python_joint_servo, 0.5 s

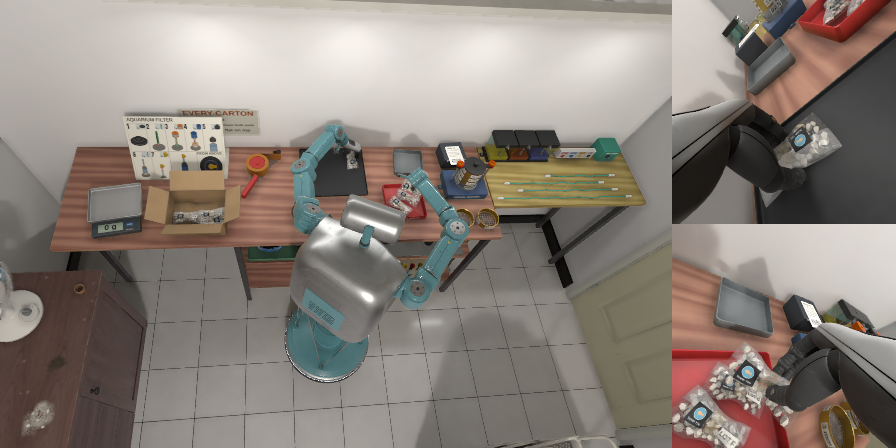R joints 101 5 -92 72 58 -76 73, 614 25 130, 0 1 -100, 100 -1 0, 13, tips 15 28 124, 21 56 126, 5 58 125. L joints 70 44 -49 49 90 -67 -52, 631 387 18, 0 0 -100, -72 69 0, 32, tips 16 -19 124, 21 -67 125, 4 -66 125. Torso joints 276. Base. Camera -601 -218 1734, 44 22 -87, 59 -80 10
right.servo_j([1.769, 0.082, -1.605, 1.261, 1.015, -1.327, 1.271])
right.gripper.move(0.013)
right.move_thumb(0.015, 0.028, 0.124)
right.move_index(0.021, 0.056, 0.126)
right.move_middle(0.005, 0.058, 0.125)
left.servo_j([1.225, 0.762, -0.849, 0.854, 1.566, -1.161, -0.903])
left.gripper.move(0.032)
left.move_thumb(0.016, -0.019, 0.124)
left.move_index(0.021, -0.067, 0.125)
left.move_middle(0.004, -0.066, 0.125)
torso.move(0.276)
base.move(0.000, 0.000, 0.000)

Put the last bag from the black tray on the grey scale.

right.servo_j([1.879, 0.091, -1.562, 1.252, 1.113, -1.397, 1.220])
right.gripper.move(0.000)
right.move_thumb(0.016, 0.035, 0.122)
right.move_index(0.021, 0.051, 0.124)
right.move_middle(0.005, 0.056, 0.124)
left.servo_j([1.261, 0.894, -0.886, 1.111, 1.585, -1.211, -0.719])
left.gripper.move(0.017)
left.move_thumb(0.016, -0.027, 0.123)
left.move_index(0.021, -0.063, 0.124)
left.move_middle(0.004, -0.065, 0.124)
torso.move(0.275)
